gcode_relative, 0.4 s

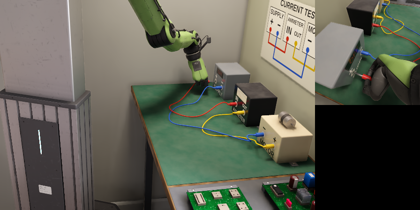R 495 -443 34, 58 -16 -80, -79 -36 -50, 2, tips 17 34 106, 18 57 107, 6 45 62, -10 43 55. Base. Camera -1090 -582 670, 88 20 -43, 24 -97 4

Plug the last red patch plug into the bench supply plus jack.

G91 G1 X3.3 Y-7.9 Z0.2 A0.0 B0.3 C0.0 S0.4
